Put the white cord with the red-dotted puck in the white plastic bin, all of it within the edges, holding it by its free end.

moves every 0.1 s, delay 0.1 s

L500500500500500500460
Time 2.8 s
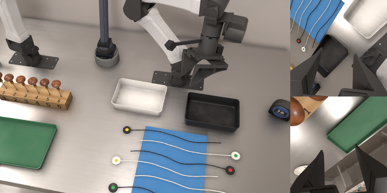C555 R368677372508590456583470453075 L532668380481589459464533588075

L497501493499508498460
L493503483496521494463
L488505471493536489500
L486507461490547486500
L485508455488553485500
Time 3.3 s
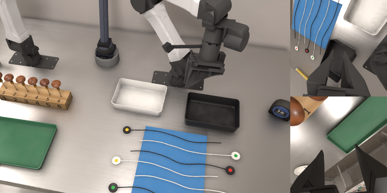C555 R368677372508590456583470453075 L530669375476589461492538592025

L485508452486555484500
L484508451484557484500
L483511450485557485500
L483511451483557486500
L483512451482557487500
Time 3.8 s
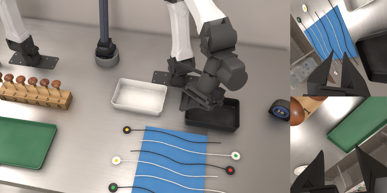C555 R368677372508590456583470453075 L523673357465588469568547556025

L482513452482557488500
L479514452481557489500
L477515453481557491500
L475515454480557492500
L474517455480557494500
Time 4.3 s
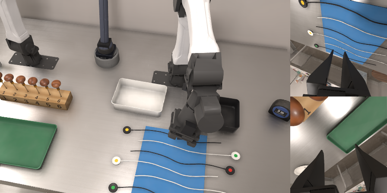C555 R368677372508590456583470453075 L516679338457588480589537474025

L473519455479557495500
L472522458478557496500
L470524463478557497500
L471525472481552499500
L477524479484543500500
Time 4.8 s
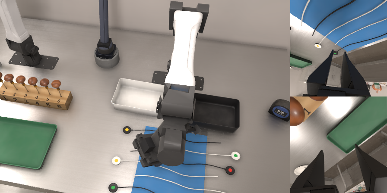C555 R368677372508590456583470453075 L506688322452587492537512408025

L484519486488529500500
L490510491493516501500
hold
L495503497
hold
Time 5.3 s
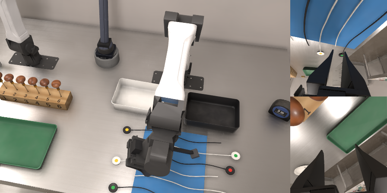C555 R368677372508590456583470453075 L502693319450587498505500400025

L493508499501501501500
L489515501503501501500
L487522503505501501500
L487524505506501501500
L490523505506500500500
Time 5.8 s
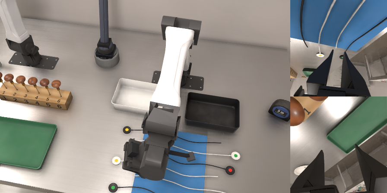C555 R368677372508590456583470453075 L499697319450587501504503400025

L493521505504500500500
L496520504
L498518504
L498516503
L498514503502500501481
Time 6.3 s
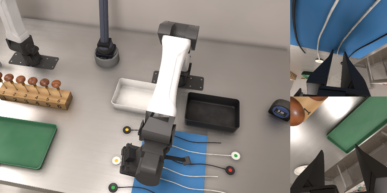C555 R368677372508590456583470453075 L498703319450587503504506400025

hold
hold
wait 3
L498503493495502499500
L499491492492503498500
L501477492488505496500
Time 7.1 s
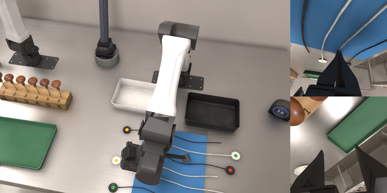C555 R368677372508590456583470453075 L498703322450586506504509401002

L503462491484506496500
L508450492482506495500
L514444493483506493500
L521443494484505491500
L526443493485505491500
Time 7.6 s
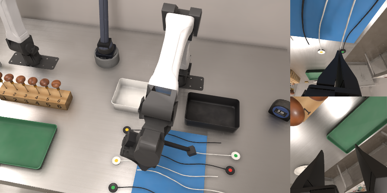C555 R368677372508590456583470453075 L501688318457590492497489401002

L532444491485505490500
L539444490485504490500
L542445489486502490500
L543446490487502490500
L544449490488501489500
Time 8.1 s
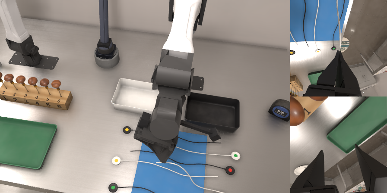C555 R368677372508590456583470453075 L517665314470592475488470405002

L547451491488501489500
L550454490489500490500
L552455490489499490500
L552457488490499491500
L552461487490499491500
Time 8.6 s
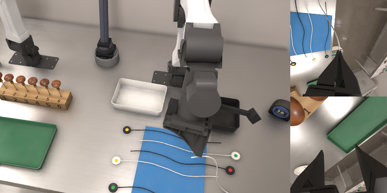C555 R368677372508590456583470453075 L534649310482591462483459410002

L553466486492498491500
L553471486493498492500
L550475487493497492500
L546479488493497493500
L538483491494497494500
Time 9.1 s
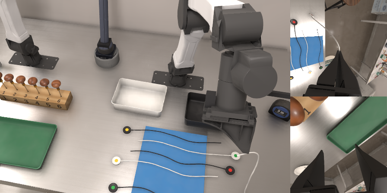C555 R368677372508590456583470453075 L555635304494587450481450415002

L532486492495497494500
L522491495
hold
hold
hold
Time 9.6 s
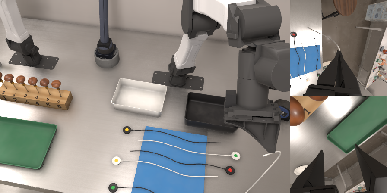C555 R368677372508590456583470453075 L564631302499584446481447417002

L504500498
hold
hold
hold
L504494497497499498500
L503486497495499496500
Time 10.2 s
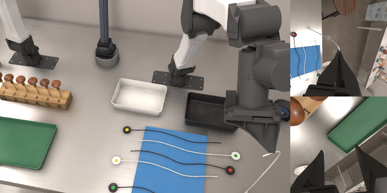C555 R368677372508590456583470453075 L564631302500584446481447417002

L501474499493499495500
L499463504491498495500
L492456510489499495500
L485457516489500496500
L478462522491501498500
